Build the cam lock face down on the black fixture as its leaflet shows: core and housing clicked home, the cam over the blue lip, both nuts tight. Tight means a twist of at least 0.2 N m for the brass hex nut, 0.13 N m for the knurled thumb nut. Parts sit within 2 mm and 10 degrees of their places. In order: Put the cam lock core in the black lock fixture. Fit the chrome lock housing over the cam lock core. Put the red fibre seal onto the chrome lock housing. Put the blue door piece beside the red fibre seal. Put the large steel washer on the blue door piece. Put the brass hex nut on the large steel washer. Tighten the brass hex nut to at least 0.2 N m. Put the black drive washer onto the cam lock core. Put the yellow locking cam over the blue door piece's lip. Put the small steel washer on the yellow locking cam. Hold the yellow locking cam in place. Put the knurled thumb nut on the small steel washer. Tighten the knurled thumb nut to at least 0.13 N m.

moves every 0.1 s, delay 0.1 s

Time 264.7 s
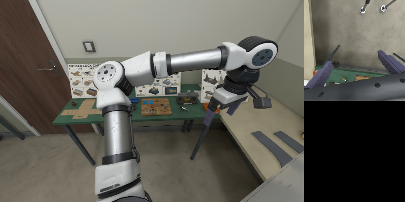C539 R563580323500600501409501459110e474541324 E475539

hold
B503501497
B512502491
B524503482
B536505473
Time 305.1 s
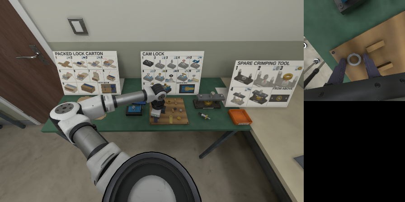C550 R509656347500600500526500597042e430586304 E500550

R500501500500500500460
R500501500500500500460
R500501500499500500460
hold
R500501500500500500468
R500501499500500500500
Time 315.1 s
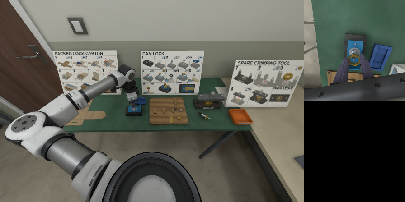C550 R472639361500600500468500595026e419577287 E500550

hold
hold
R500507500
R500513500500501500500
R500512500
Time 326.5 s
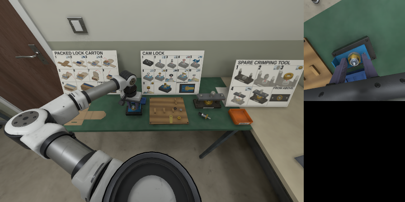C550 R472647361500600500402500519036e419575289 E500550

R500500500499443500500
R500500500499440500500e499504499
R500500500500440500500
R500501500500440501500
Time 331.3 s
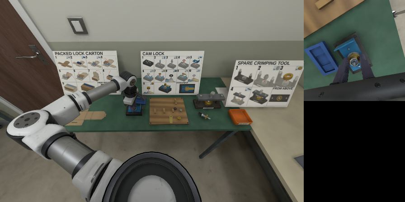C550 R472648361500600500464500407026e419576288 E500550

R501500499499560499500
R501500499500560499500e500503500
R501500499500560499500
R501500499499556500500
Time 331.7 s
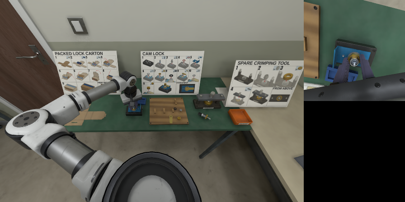C550 R472648361500600501402500478026e419576288 E500550

R501500499499536500500
hold
hold
hold
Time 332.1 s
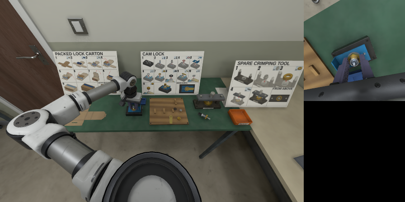C550 R472648361500600500402500520026e420576289 E500550

R500500499500500500510
hold
hold
hold
hold
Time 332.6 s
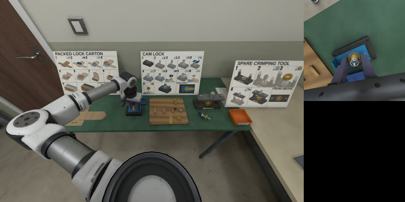C550 R473648361500600501402500521036e419576289 E500550

hold
R500500500499487500500
R500500500499464500500
R500500500500447500500
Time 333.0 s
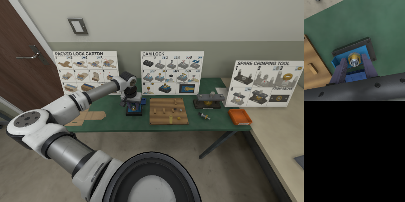C550 R473648361500600500400500497036e420576289 E500550

R500500500500441500500e499504498
R500500500500440501500
R500500500500440501500
R500499500500440500500
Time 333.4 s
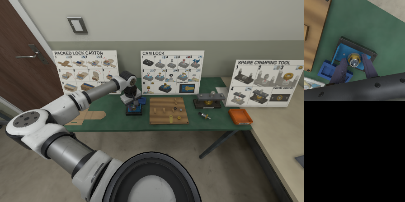C550 R473647361500600500429500429036e419575289 E500550

R500500500500440500500e499504499
R500500500500440500500
R500500500500440500500
R500500500500440500500
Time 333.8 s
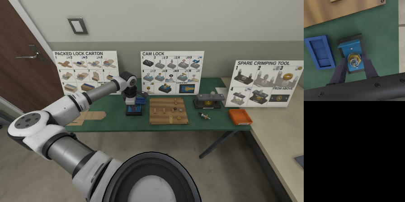C550 R473648361500600500509500400036e419577288 E500550

R500500500500441500500
R500500500500441501500e500503500
R500500500499440501500
R500500500499440500500
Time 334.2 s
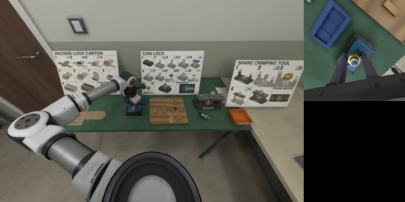C550 R473647361500600500588500452036e419577288 E500550

R500500500500440500500
R500500500500440501500
R500500500500440501500
R500500500500440501500
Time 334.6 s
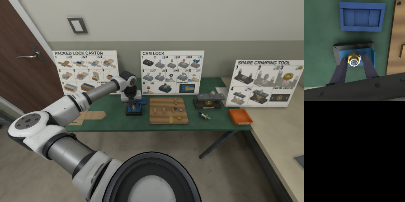C550 R473647361500600500593500536036e419577288 E500550

R500500500500440500500e500510499
R500500500500441500500
R500500500500441500500
R500500500500440501500
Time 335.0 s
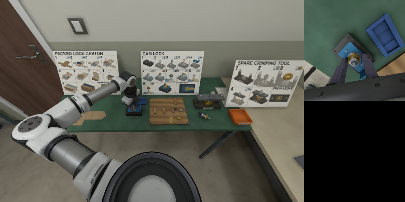C550 R472648361500600500543500591036e419580288 E500550

R500500500500440501500
R500500500500453500464
R500500500500476500500
hold
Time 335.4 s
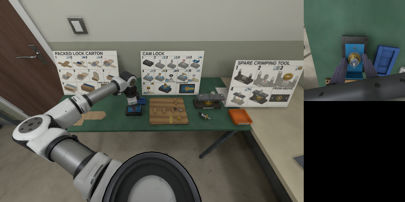C550 R472648361500600500470500595036e419581288 E500550

hold
hold
hold
R500500500500513500500e500502500
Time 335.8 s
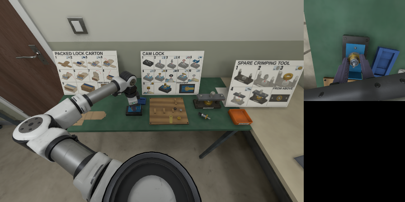C550 R472648361500600500468500595026e419581288 E500550

R500500500500536499500
R500501500500554499500
R500501500500559500500
R500501500500560500500
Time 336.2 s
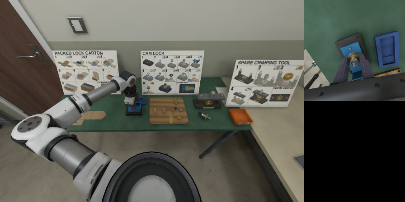C550 R472647361500600500524500597026e419580288 E500550

R500501500500560499500
R500501500500560499500
R500501500500560499500e500499500
R501501500500560499500
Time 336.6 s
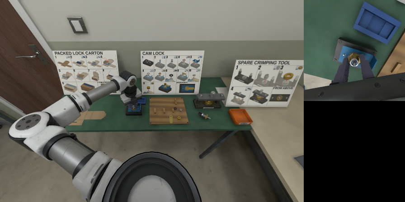C550 R472647361500600500590500544026e419578288 E500550

R501501500500559499500
R500501500500560499500
R500501500500560499500
R500501500500560499500
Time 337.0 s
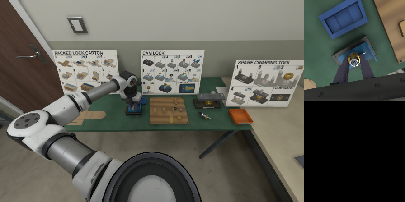C550 R472647361500600500587500450026e419576288 E500550

R500501500500560499500e500501501
R500501500500560499500
R500501500499560499500
R500501500499560500500
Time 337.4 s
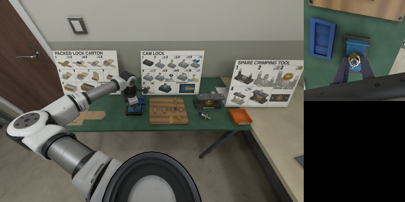C550 R472648361500600501528501404026e419576288 E500550

R500501500500560500500
R500501500500559499500
R500501500499559499500e501502502
R500501500499560500500
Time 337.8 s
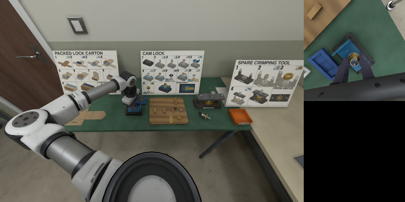C550 R472648361500600500436500423026e419576289 E500550

R500501500500560500500
R500501500500560499500
R500501500500560499500
R500501500500547500500
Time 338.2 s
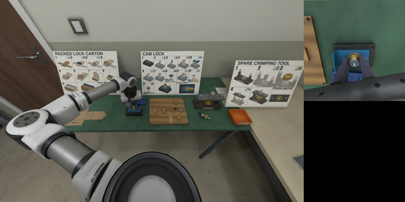C550 R472648361500600500401500489026e419575289 E500550

R500500500500524500500
hold
hold
R500500500500500500510
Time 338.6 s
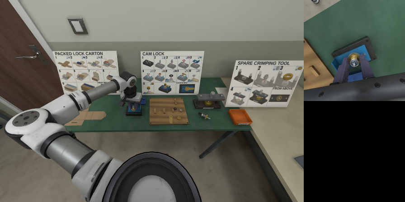C550 R472648361500600500402500521026e419575289 E500550

hold
hold
hold
R500500500500496500500
R500500500500475500500e500506500
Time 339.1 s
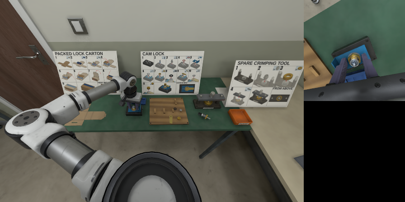C550 R472648361500600500402500521036e420575289 E500550

R500500500500454500500
R500501500500443500500
R500500500500440500500
R500500500499440500500
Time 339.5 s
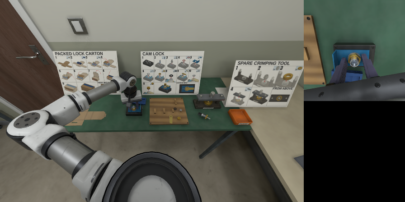C550 R472649361500600500410500456036e419576288 E500550

R500500500499440500500
R500500500500440501500
R500500500500440501500e500504501
R500500500500440500500
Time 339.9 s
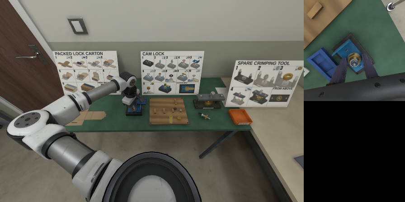C550 R472648361500600500466500406036e419576289 E500550

R500500500500440500500
R500500500500441501500
R500500500500441501500
R500500500500440500500e499505498
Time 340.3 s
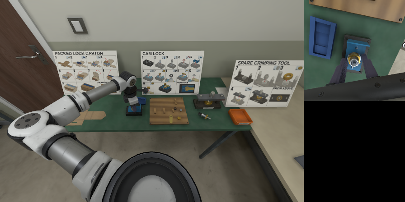C550 R472648361500600500550500413036e419577288 E500550

R500500500500440500500
R500500500500440500500
R500500500500440501500
R500500500500440501500
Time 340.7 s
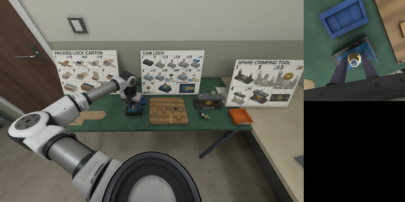C550 R472647361500600500598500483036e419578288 E500550

R501500500500441500500
R500500500500441500500e500509499
R500500500500440500500
R500500500500440500500
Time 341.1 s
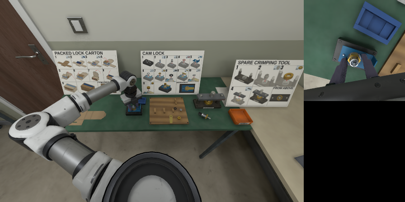C550 R472648361500600500569500572036e419581288 E500550

R500501500499440500500
R500500500499440500500
R500500500500444501464
R500500500500465501500
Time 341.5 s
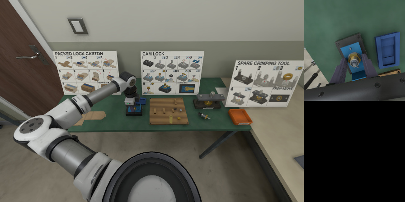C550 R472648361500600500490500599036e419582288 E500550

R500500500500487500500
hold
R500500500500500500500
hold
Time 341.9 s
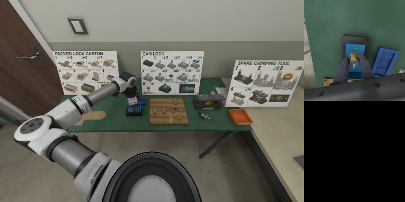C550 R472648361500600500469500595026e419582288 E500550

R500500500500504500500
R500500500500523500500
R500500500500543500500
R500500500500554500500e499499499
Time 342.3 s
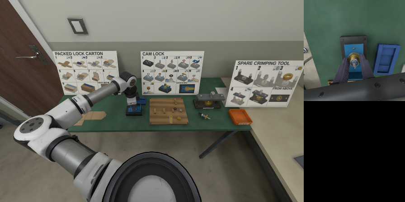C550 R472649361500600500500500600026e419581288 E500550

R500500500500556499500
R500500500500556499500
R500500500500556499500
R500500500500556499500
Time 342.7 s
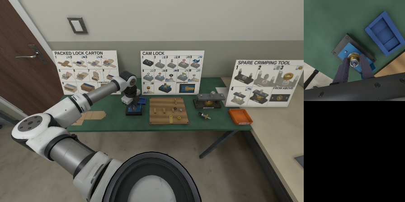C550 R472648361500600500566500575026e419580288 E500550

R500500500500556499500
R500500500500556499500
R500500500500556499500
R500500500500556499500
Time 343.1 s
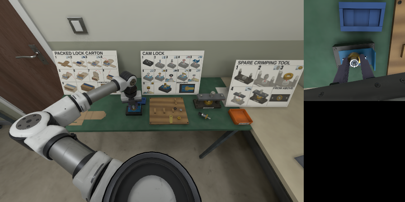C550 R472648361499600500600501493026e419578288 E500550

R500500500500556499500
R500500500500556499500
R500500500500556499500e499502501
R501500500499556499500
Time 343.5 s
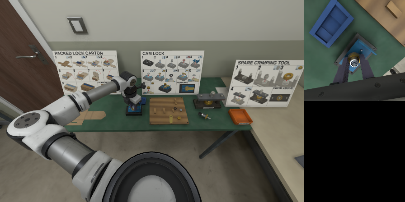C550 R472648361499600501571501430026e419576288 E500550

R501500500499556499500
R500500500499556499500
R500500500499556499500
R500500500499556499500
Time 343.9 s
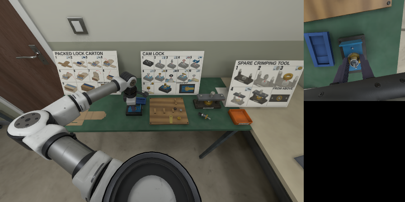C550 R472649361500600501487501401026e419576288 E500550

R500500500499556499500
R501500500499557500500e500502501
R500500500500553500500
R500500500500534500500
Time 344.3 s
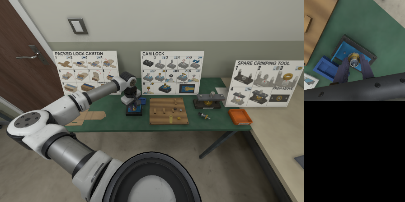C550 R472649361500600500420500439026e419577288 E500550

R500500500500514500500
hold
hold
R500500500500502500510
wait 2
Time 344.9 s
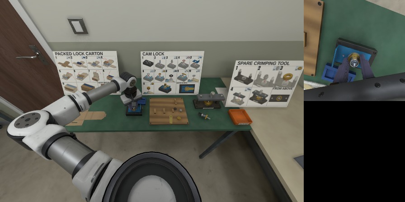C550 R472649361500600500414500449026e419576288 E500550

hold
hold
hold
R500497500
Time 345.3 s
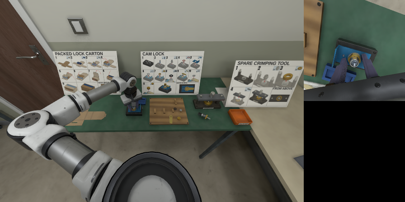C550 R472649361500600500414500450036e419576288 E500550

R500485500
R504473500500498500500
R521472501499490500497
R540480503499480500500
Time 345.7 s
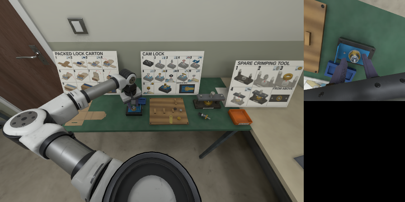C550 R474641361500600501415500447036e420572290 E500550

R554492505500474500500
R559501505500472500496
R561506504500472500500
R561509504500471500500
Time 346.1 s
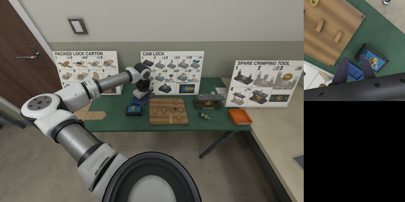C550 R493638362500600500436500423029e427570301 E500550

R560511505500471500500
R559513505500471500500
R558515504500472500500
R555517504500473500500e541514531
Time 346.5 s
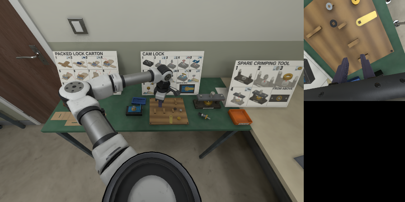C550 R522644364500600500478500402029e447573321 E500550

R547517503501480500500e535516524
R536516502501488500500e529512517
R519510501
R506503501
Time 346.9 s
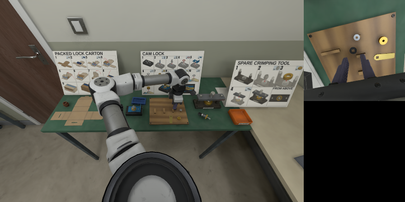C550 R540650365499600500503500400029e459577329 E500550

hold
hold
R500505500500497500500
R500511500500496500500
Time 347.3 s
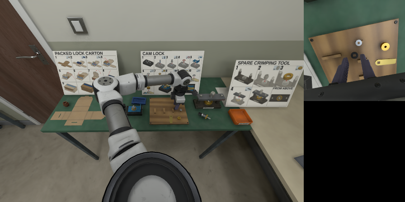C550 R540650365500600500503500400029e459577329 E500550

R500512500500497500500
R500510500
R501507500
R500505500
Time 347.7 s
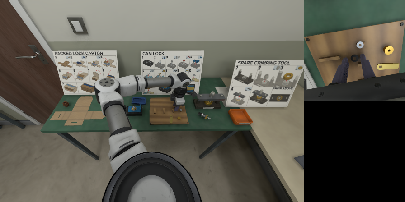C550 R540654365500600500508500400029e459580329 E500550

R500503500
hold
R500501500500500500471
hold
hold
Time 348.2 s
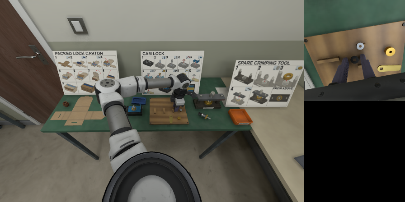C550 R541656365500600500507500400029e459580329 E500550

hold
hold
hold
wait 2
R497487499
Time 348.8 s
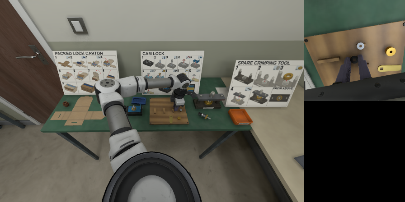C550 R541656366500600500508500400019e459580329 E500550

R492474499
R476468498500499500500
R459471497
R448477496499498500500
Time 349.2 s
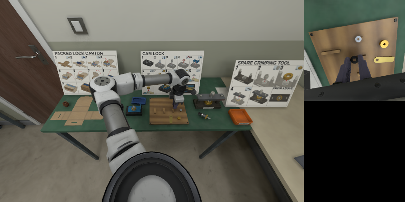C550 R536647365500600500508500400019e455575327 E500550

R444482496499498500500
R443486496500498500500
R442489496500498500500
R441491495500498500500e467497462
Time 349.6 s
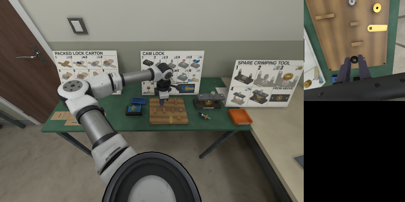C550 R510638363500600500511500401019e434569310 E500550

R441493496500498500500e470500462
R442496496500498500500
R444500496
R453505496499499501500
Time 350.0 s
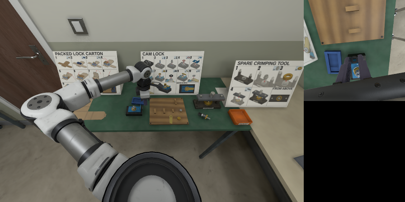C550 R488636362501600501513500401019e425570297 E500550

R465508497
R481509499500499500500
R493508500
R499505500
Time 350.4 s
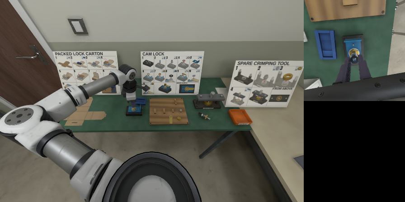C550 R473639361500600500515500401019e419571288 E500550

hold
hold
hold
R500505500
R500510500
